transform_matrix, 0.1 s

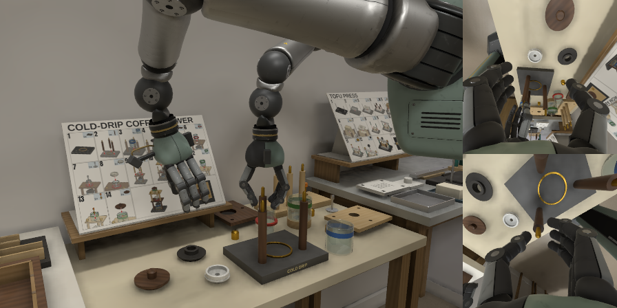R 403 112 189, 0 0 -100, -80 -61 0, 31, tips 0 -24 145, 23 21 146, 0 25 147, -23 21 146. L 519 266 222, -10 -24 -97, 93 -38 0, 90, tips 0 55 145, 23 -53 147, 0 -53 147, -23 -53 147. Base. Camera -13 815 466, 58 -79 -20, -81 -59 -1
right matrix: 0.607 -0.795 0.003 0.403 -0.795 -0.607 0.004 0.112 -0.002 -0.005 -1.000 0.189; gripper: 0.031; thumb: 0.000 -0.024 0.145; index: 0.023 0.021 0.146; middle: 0.000 0.025 0.147; ring: -0.023 0.021 0.146
left matrix: 0.365 0.926 -0.095 0.519 0.894 -0.377 -0.242 0.266 -0.261 0.003 -0.965 0.222; gripper: 0.090; thumb: 0.000 0.055 0.145; index: 0.023 -0.053 0.147; middle: 0.000 -0.053 0.147; ring: -0.023 -0.053 0.147
base: 0.000 0.000 0.000

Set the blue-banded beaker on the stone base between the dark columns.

right matrix: 0.560 -0.828 0.005 0.403 -0.828 -0.560 -0.011 0.111 0.012 0.002 -1.000 0.222; thumb: 0.000 -0.025 0.145; index: 0.023 0.023 0.147; middle: 0.000 0.024 0.147; ring: -0.023 0.023 0.147
left matrix: 0.365 0.926 -0.095 0.519 0.894 -0.377 -0.242 0.266 -0.260 0.003 -0.966 0.222; index: 0.023 -0.052 0.147; middle: 0.000 -0.052 0.147; ring: -0.023 -0.052 0.147
